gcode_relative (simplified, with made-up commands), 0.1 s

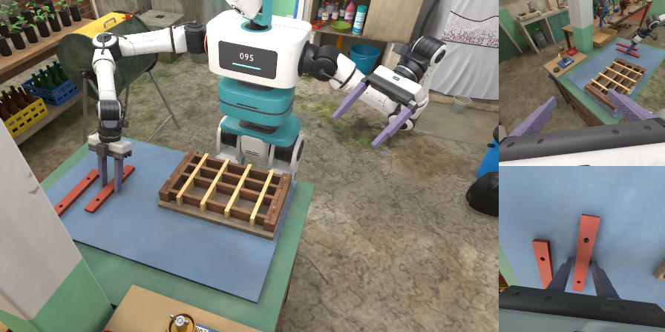R 557 -314 888, 34 0 -94, -2 100 -1, 46. L 344 390 1192, 63 -44 -64, -57 -82 0, 128. Base. Camera 1097 391 1701, -68 -27 -68, -38 92 2

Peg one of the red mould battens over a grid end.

T1 G91 G1 X-0.1 Y0.1 Z0.4 A0.0 B0.0 C0.0 S6.2
